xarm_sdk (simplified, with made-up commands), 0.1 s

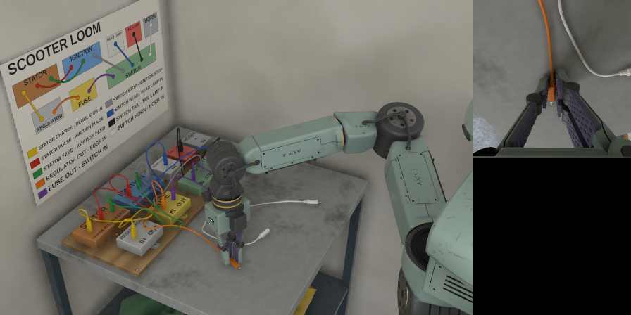R 666 17 20, -3 1 -100, -24 -97 0, 10. Base. Camera 67 708 892, 53 -64 -56, -77 -64 -1
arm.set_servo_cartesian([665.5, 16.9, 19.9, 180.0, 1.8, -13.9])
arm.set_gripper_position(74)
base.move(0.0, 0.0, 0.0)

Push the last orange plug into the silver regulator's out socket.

arm.set_servo_cartesian([683.6, 22.7, 54.4, 181.1, -3.3, -11.9])
arm.set_gripper_position(2)
